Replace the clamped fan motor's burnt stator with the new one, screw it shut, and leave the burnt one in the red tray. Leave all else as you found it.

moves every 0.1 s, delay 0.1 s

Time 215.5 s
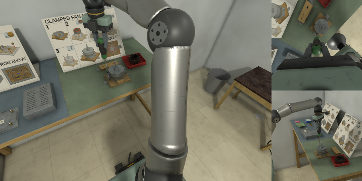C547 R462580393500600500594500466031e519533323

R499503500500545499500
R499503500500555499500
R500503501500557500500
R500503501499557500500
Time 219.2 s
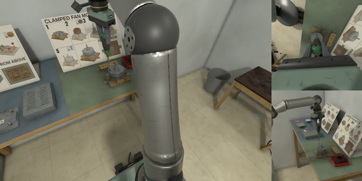C547 R467574392500600500417500556031e508528313

R512498498500447499500e512498498
R512498498500447499500
R513498498500446500500
R512498497500446500500
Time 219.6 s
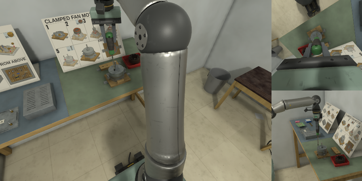C547 R473573391500600500402500479031e513527312

R511498499500447500500
R509498502500447500500
R508499506500446500500
R506499509500446500500
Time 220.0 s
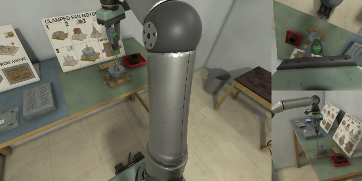C547 R478572391500600500450500414031e517527311

R505499511500446500500
R505500511500447500500
R504500511501446500500e509507514
R505500511501446500500
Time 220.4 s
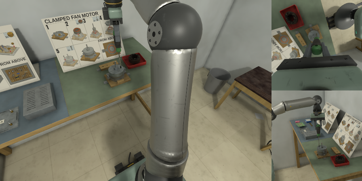C547 R480572396500600499530500405031e519529316

R506499511500447500500
R505499511500447500500
R504500512500447500500
R505500511500448500500
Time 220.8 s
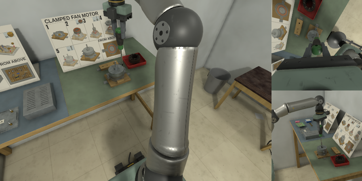C547 R482572401500600500590500457031e523533322

R504500510500456500500
R503499507500468500500
R501500504500483500500
R500500501500494500500
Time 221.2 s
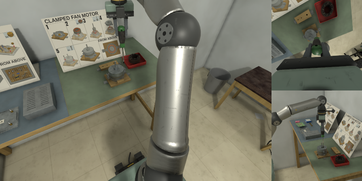C547 R484571405500600500598500521031e525536328

hold
hold
hold
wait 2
R500507499
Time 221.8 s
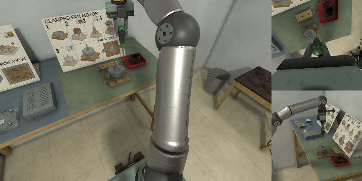C547 R484572405500600500596500527031e525537328

R500514498
R501514499
R500512500
R500510500
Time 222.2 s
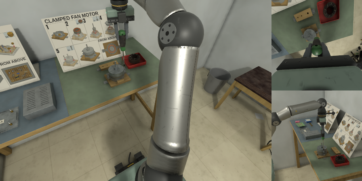C547 R484577405500600500596500527031e526536327

R500508500500504500500
R500504499500524501500
R500503499500545500500
R499503500500555500500
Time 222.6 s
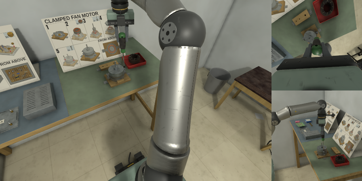C547 R484579405499600500600501501031e526535326

R499503500499557500500
R499503501499557500500e494499499
R499503501499557500500
R499503501499557500500
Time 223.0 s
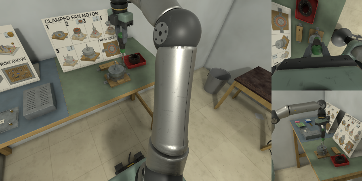C547 R484579405499600501566501425031e523533324

R499503501499556500500
R499503501499556500500
R500503501499557500500
R500503501499557500500
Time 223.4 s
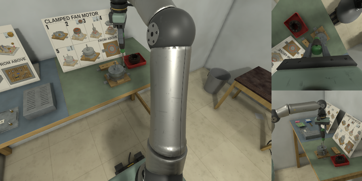C547 R483579405499600501486501401031e519533322

R500503501499557500500
R500503501499557500500
R501503501499556500500
R501503501499556501500
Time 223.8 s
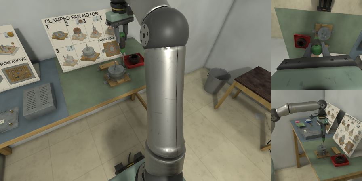C547 R484579406500600501415500447031e515532321

R501503501499557500500
R500503500499557500500
R501503500499556500500e497499499
R501503500499556501500
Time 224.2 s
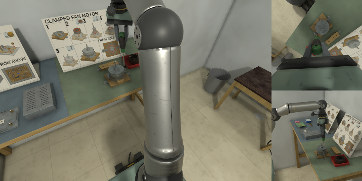C547 R484579406500600501404500529031e512532320

R501502500499557501500
R500502499499557500500
R500502499500557500500
R500502499500557500500
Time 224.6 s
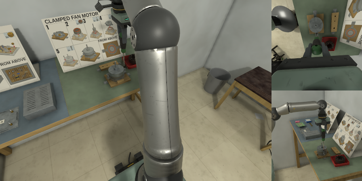C547 R485579406500600500460500592031e510532319

R500502499499557500500
R499502499499556500500
R499502499500552500500
R499502500500533500500
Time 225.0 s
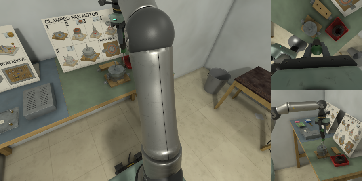C547 R485580405500600500543500590031e507531318

R500502500
hold
hold
R500498501
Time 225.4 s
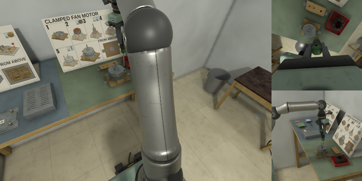C547 R485580405500600500560500580031e506531317

R500495501500496500500
R500494501500476500500
R500497500500455500500
R500500501500446500500
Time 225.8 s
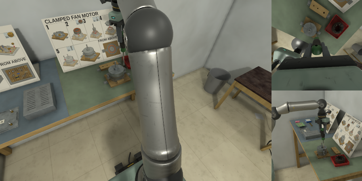C547 R485578405500600500537500593031e507531318

R500500501501444500500
R500500501501443500500e509501503
R499499501500443500500
R499500501500444499500
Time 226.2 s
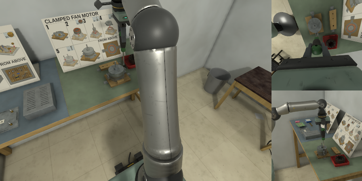C547 R484578406499600501453499588031e510531319

R499500500500444499500
R499500500500443500500
R499500501500444500500
R499500500500444500500
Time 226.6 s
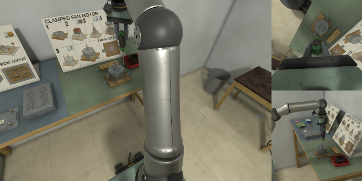C547 R484578406500600500402500521031e512532320

R499500499500443500500
R499500499501443500500
R499500499501444500500
R499500499500444500500e510501504
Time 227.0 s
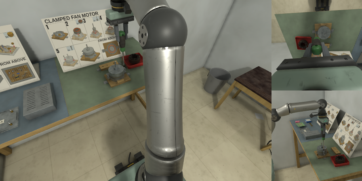C547 R483578405499600500421500439031e515532321

R500500499500443499500
R501499499501443500500
R499499499500444500500
R500500500500444500500
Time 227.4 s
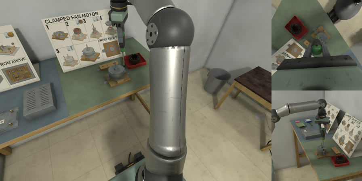C547 R484578405500600500496500400031e519533322

R501501499500444500500
R502500498501443500500
R501500499501447500500
R500499500500468500500
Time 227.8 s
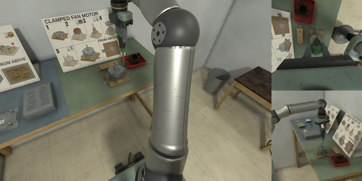C547 R484578405499600501574501432031e522533323

R500500500500489500500
R500500500
hold
R500500500
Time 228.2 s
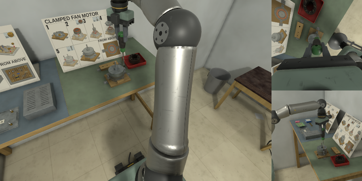C547 R484578405499600501585501447031e523534324

R500504500
R500507500500504500500
R500505500500524500500
R499502501499546499500
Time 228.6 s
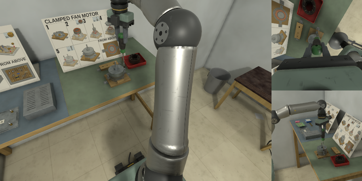C547 R484579405499600500581501441031e523534324

R499503501499555499500e493501500
R499503501500557499500
R500503501500557500500
R500503501499557500500
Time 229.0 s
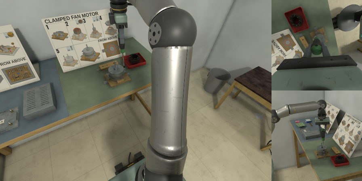C547 R483579405500600501511501401031e520533323

R500503501499557500500
R500503501499557500500
R500503501499557500500
R500503501499558500500
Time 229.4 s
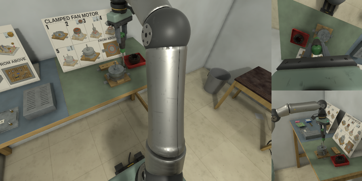C547 R483579406500600501431500427031e516532322

R501503501499558500500
R501503500499557500500
R501503500499557500500
R500503500499557500500
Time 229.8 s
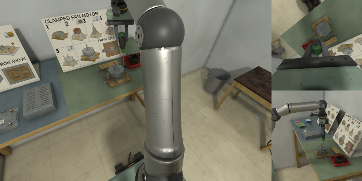C547 R484579406500600501400500506031e513532321

R500503500499557500500e497499499
R500503499500557500500
R501503499500557500500
R500503499499558500500
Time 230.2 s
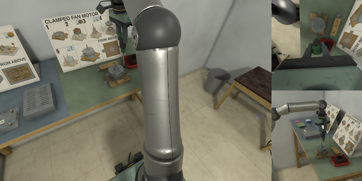C547 R484580406500600501440500580031e511532320

R500503500499558500500
R500503499500557500500
R500503499500557500500
R500502499500553500500
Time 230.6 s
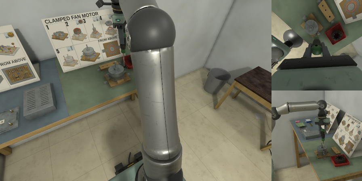C547 R485580405500600500524500597031e508531318

R499499500500533500500
R499495500500508500500
R500495501500478500500
R501498501500454500500
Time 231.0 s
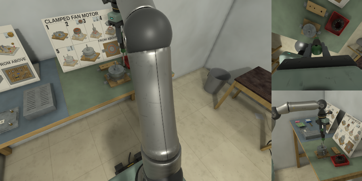C547 R484578405500600500553500585031e506531318

R501500501500445500500
R499499500500444500500
R499499501500444500500
R500500501500444500500
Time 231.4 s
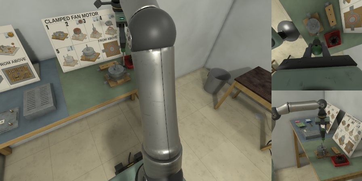C547 R484578405500600500474500596031e508532319

R500500501500443500500e509502504
R499500500500443500500
R499500501500444500500
R498500500500444500500
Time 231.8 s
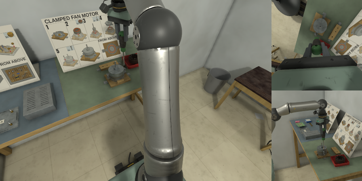C547 R484578406500600500409500542031e512532320

R499500500500443500500
R499500499500443500500
R499500499501444500500
R499500499500444500500
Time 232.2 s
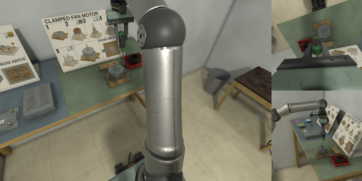C547 R484578406500600500409500457031e514532322

R500499499500443500500
R500500500500443500500
R500500499501444500500e510502503
R500500499500443500500
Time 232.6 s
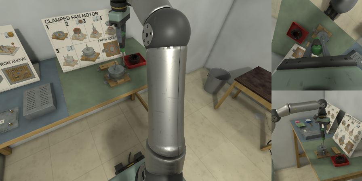C547 R483578405500600500474500403031e517533322

R501499499500443500500
R500500499500444500500
R501500499500444500500
R501500499500448500500
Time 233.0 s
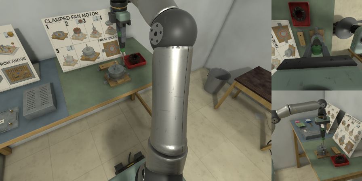C547 R484578405500600500557500418031e521533324

R500500499500467500500
R500500500
hold
R500500500500500500500
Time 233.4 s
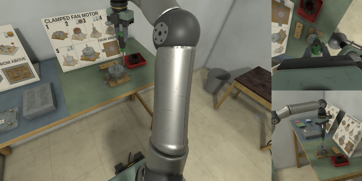C547 R484578405500600500585500447031e523534324

hold
R500503500
R499507500500504500500
R499506500500524500500
R500503500500545500500
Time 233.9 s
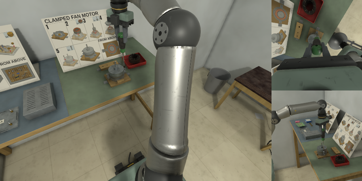C547 R484579405500600500584500445031e523534324

R500503501500555500500
R500503501499557500500
R500503501499557500500
R500503501499557500500
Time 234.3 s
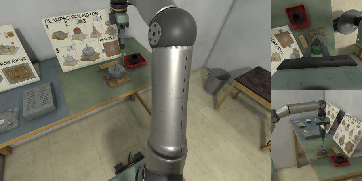C547 R483579405499600501522501402031e519533322

R500503501499557500500e495500500
R500503501499557500500
R500503501499557500500
R500503501499558500500
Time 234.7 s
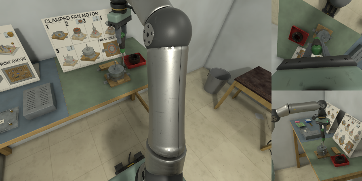C547 R483579405499600501440500420031e517532321

R501503501499558500500
R501503500499557500500
R501503500499557500500
R501503500499558500500
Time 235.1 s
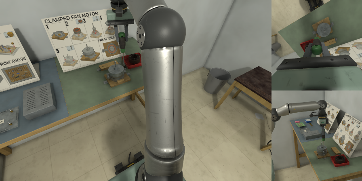C547 R484579406500600501400500494031e513532320

R501503500499558500500
R500503500499557500500
R500503499500557500500
R500503499500558500500
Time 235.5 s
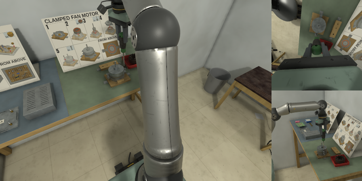C547 R484579406500600500432500573031e510532320

R500503499500558501500e498498498
R500503500500557501500
R500503499500557501500
R499502499500554500500
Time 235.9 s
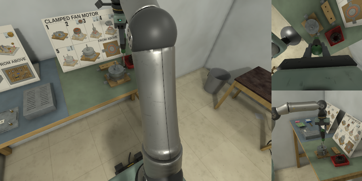C547 R485580405500600500512500599031e508531318

R499499500500533500500
R500496501500507500500
R500495501500478500500
R500497501500455500500
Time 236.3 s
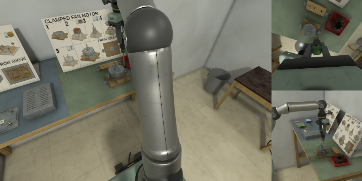C547 R484579405500600500557500582031e506531318

R500499501500446500500
R500500501500444500500
R499500500500443500500
R499500500500443500500
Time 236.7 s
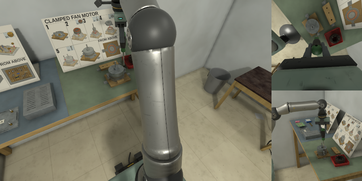C547 R484578406500600500484500599031e509532319

R500500501500444500500
R499500501500444500500
R499500500500443500500
R499500500500443500500
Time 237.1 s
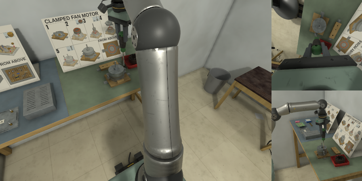C547 R484578406500600500414500551031e511532320

R499500500500444500500e509501503
R499500500501444500500
R499499500501444500500
R499499499500443500500
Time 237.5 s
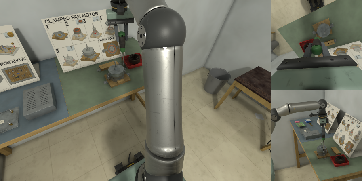C547 R484579406500600500406500467031e514532321

R500500499500443499500
R499500499500444500500
R499500499500444500500
R501500499500443500500
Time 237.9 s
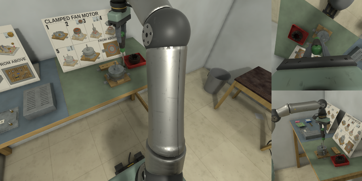C547 R483578405500600500464500407031e517533322

R501500498501443500500
R500500499501444500500e511502503
R500500499500444500500
R501500500500447500500
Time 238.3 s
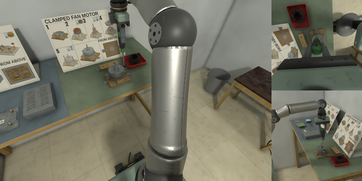C547 R483578405500600501549501413031e521533323

R501499499500468500500
R501500500500489500500
hold
R500500500
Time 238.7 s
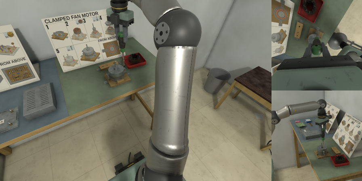C547 R484578405500600500585500448031e523534324

hold
R500504499
R500507499500504500500
R499505500500524500500
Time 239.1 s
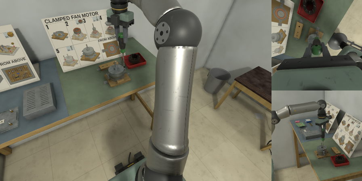C547 R484579405500600500585501447031e523534324

R499503501499546499500
R499503501499555499500
R500503501499557500500
R500503501499558500500
